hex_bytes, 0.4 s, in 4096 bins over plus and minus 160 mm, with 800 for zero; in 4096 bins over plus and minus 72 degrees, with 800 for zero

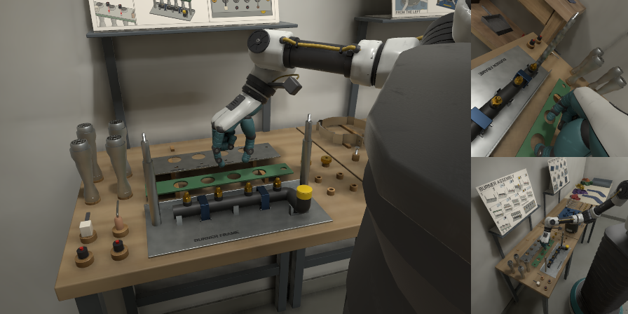R -11 324 654, 0 100 -1, -93 0 -36, 24, tips 15 19 124, 15 74 125, 6 44 74, -10 40 66, -21 39 60. Base. Camera 393, -1 44 90, 100 2 0

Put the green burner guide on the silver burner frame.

76B8F385B8047FC876BED800800800800800800800800800800800800800800800800800800
